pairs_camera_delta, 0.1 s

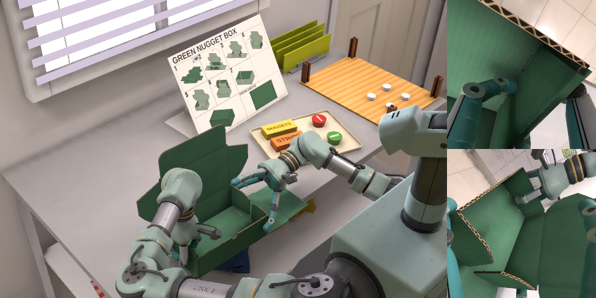R 50 136 1535, -76 60 -26, -65 -75 16, 142, tips 0 -92 141, 74 42 145, -87 51 134. L -106 274 1476, -4 80 60, 16 60 -79, 10, tips 0 15 143, 11 -6 142, -11 -3 141. Base. Camera 1164, 0 -78 -63

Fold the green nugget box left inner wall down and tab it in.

R: position x=-1 y=+1 z=-1 rotation rx=-0.2 ry=-0.1 rz=+0.2 thumb thumb_x=+0 thumb_y=+3 thumb_z=+2 index index_x=+0 index_y=+0 index_z=+0 middle middle_x=+4 middle_y=-4 middle_z=+4 | L: position x=+0 y=-1 z=-1 rotation rx=+0.2 ry=+0.0 rz=-0.1 grip=-10 thumb thumb_x=+0 thumb_y=-13 thumb_z=-6 index index_x=-16 index_y=+11 index_z=-9 middle middle_x=+16 middle_y=+5 middle_z=-8 | base forward=+0 left=+0 turn_left=+0.0
